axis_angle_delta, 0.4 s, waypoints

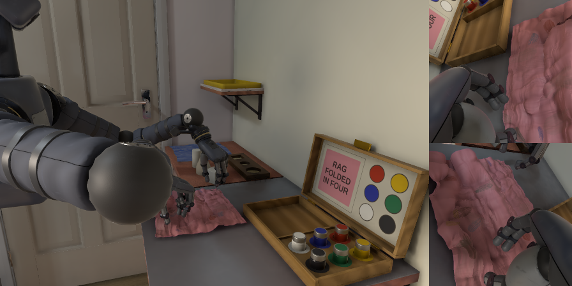R 412 -78 823, 0 0 -100, 82 58 0, 36, tips 15 22 124, 23 73 125, 6 73 125, -10 40 65, -21 39 59. L 571 104 832, 0 0 -100, -51 86 0, 33, tips 15 -23 124, 23 -72 125, 6 -70 125, -10 -40 66, -21 -39 60. Base. Camera 307 -790 1216, 28 92 -26, 96 -29 0

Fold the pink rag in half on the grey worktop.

right position: 2.4 -0.7 1.5; rotation: -0.03 0.02 -1.00 7.3; gripper: 3.0; thumb: 0.0 0.2 0.0; index: 0.0 -0.4 0.0; middle: 0.0 -0.5 0.0; ring: 0.0 0.0 0.1; little: 0.0 0.0 0.1
left position: -3.2 -0.1 0.5; rotation: 0.00 0.01 1.00 16.1; gripper: 2.9; thumb: 0.0 -0.4 0.0; index: 0.0 0.1 0.0; middle: 0.0 0.2 0.0; ring: 0.0 0.0 0.0; little: 0.0 -0.1 0.0
base: 0.0 0.0 0.0
